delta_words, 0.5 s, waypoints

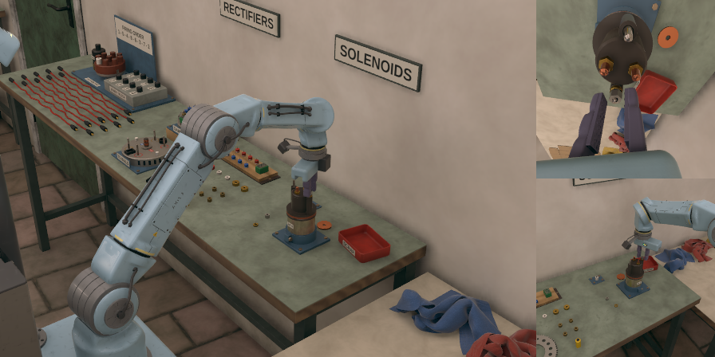R 100 915 1620, 0 100 -1, 47 1 88, 22. Camera 1080, 0 48 88, 100 1 0

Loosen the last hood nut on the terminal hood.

R right 5 near 10 cw 63 tipright 1
